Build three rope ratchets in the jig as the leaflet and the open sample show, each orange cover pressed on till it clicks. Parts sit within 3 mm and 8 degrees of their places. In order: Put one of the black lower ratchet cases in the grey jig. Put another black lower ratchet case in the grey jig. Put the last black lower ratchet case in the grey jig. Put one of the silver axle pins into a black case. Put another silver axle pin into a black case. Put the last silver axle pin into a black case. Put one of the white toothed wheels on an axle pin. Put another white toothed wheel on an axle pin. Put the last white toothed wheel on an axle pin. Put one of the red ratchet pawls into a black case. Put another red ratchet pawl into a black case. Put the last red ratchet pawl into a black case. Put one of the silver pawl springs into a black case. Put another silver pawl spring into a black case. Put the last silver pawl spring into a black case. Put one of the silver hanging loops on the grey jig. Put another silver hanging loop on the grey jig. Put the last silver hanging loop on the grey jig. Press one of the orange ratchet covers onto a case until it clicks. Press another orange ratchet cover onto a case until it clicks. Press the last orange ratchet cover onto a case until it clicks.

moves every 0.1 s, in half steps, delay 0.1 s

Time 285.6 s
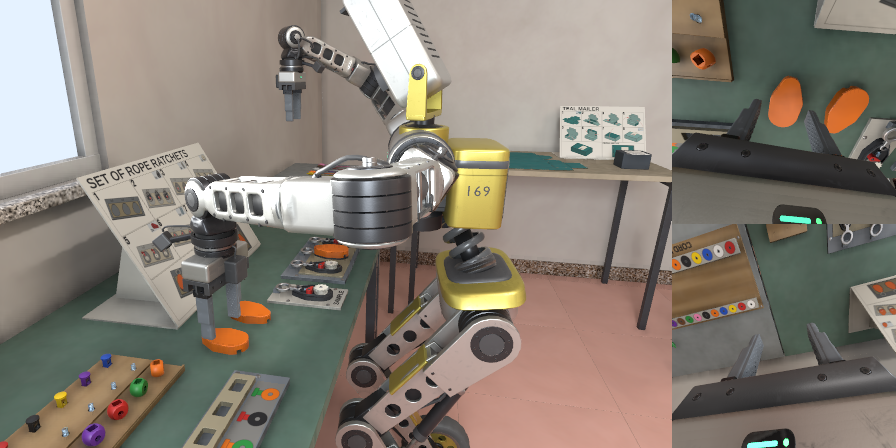C519 R469533584500600500478500402062e530508609 L452599413500600500536500593062e508535367

hold
hold
hold
hold
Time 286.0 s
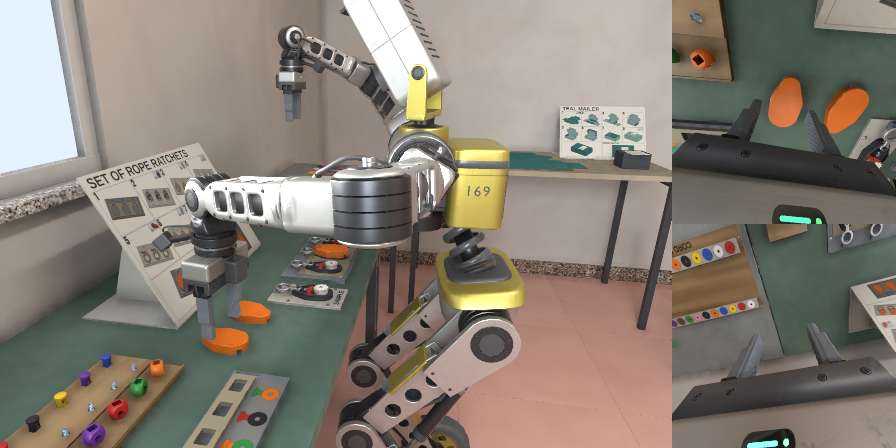C519 R469533584500600500478500402062e530508609 L452599413500600500536500593062e508535367

hold
hold
hold
hold
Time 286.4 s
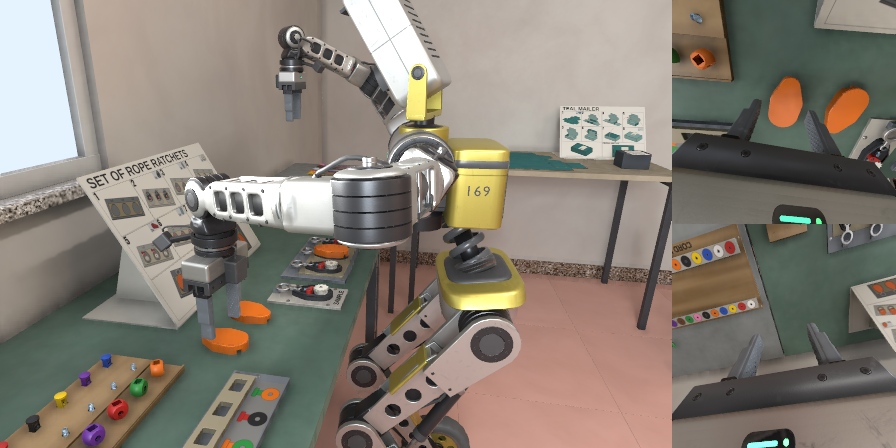C519 R469533584500600500478500402062e530508609 L452599413500600500536500593062e508535367

hold
L501516503
L503530504
L503532504
